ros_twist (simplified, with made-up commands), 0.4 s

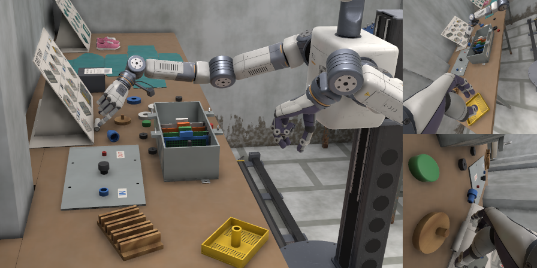R 812 -256 37, 70 -3 -71, 4 100 0, 69, tips 15 -10 124, 16 103 124, 6 44 75, -10 40 66, -21 39 60. L 381 481 250, 0 0 -100, -65 76 0, 24, tips 15 -28 124, 24 -66 125, 6 -66 125, -10 -40 66, -21 -39 60. Base. Camera 792 1525 752, -17 -90 -40, -98 18 3

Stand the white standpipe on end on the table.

right_twist: {linear: {x: 0.001, y: -0.001, z: -0.007}, angular: {x: 0.00, y: 0.00, z: 0.01}}
right_gripper: {position: 0.068}
right_thumb: {thumb_x: 0.000, thumb_y: 0.005, thumb_z: 0.001}
right_index: {index_x: -0.001, index_y: -0.005, index_z: 0.001}
right_middle: {middle_x: 0.000, middle_y: 0.000, middle_z: 0.000}
right_ring: {ring_x: 0.000, ring_y: 0.000, ring_z: 0.000}
right_little: {little_x: 0.000, little_y: 0.000, little_z: 0.000}
left_twist: {linear: {x: 0.000, y: 0.000, z: 0.000}, angular: {x: 0.00, y: 0.00, z: 0.00}}
left_gripper: {position: 0.024}
left_thumb: {thumb_x: 0.000, thumb_y: 0.000, thumb_z: 0.000}
left_index: {index_x: 0.000, index_y: 0.000, index_z: 0.000}
left_middle: {middle_x: 0.000, middle_y: 0.000, middle_z: 0.000}
left_ring: {ring_x: 0.000, ring_y: 0.000, ring_z: 0.000}
left_little: {little_x: 0.000, little_y: 0.000, little_z: 0.000}
cmd_vel: {linear: {x: 0.000, y: 0.000}, angular: {z: 0.000}}
